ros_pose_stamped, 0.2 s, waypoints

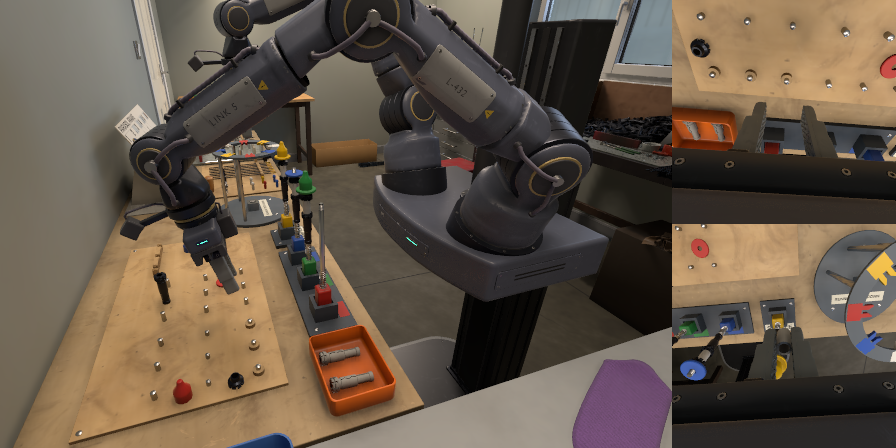R 450 -252 1047, 0 0 -100, 0 -100 0, 14. L 535 82 878, -26 0 -97, -1 -100 0, 35. Base. Camera 531 612 1230, -29 -84 -45, -94 33 0
right_pose: {position: {x: 0.4498, y: -0.2518, z: 1.0468}, orientation: {x: 1.000, y: -0.002, z: -0.001, w: 0.000}}
right_gripper: {position: 0.0135}
left_pose: {position: {x: 0.5349, y: 0.0820, z: 0.8782}, orientation: {x: -0.992, y: 0.003, z: 0.129, w: 0.001}}
left_gripper: {position: 0.0347}
base: {forward: 0.0000, left: 0.0000, turn_left: 0.000}

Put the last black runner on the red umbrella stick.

right_pose: {position: {x: 0.4501, y: -0.2515, z: 1.0468}, orientation: {x: 1.000, y: -0.001, z: 0.000, w: -0.001}}
right_gripper: {position: 0.0100}
left_pose: {position: {x: 0.6347, y: -0.0156, z: 0.9006}, orientation: {x: -0.996, y: 0.003, z: -0.088, w: 0.000}}
base: {forward: 0.0008, left: -0.0001, turn_left: 0.000}
